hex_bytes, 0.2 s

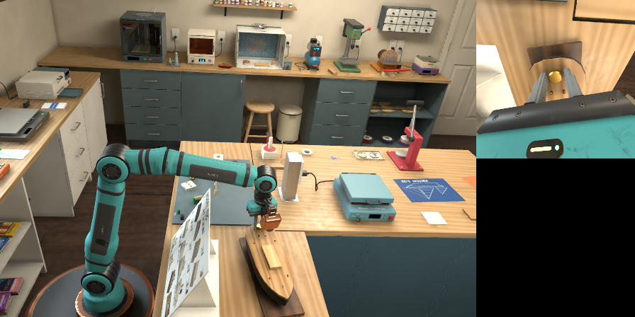R 150 1020 1213, 0 100 -1, 95 1 32, 33. Base. Camera 1127, 3 51 86, 100 -6 0

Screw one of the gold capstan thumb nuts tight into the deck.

8038008048048012A4B2D800800800
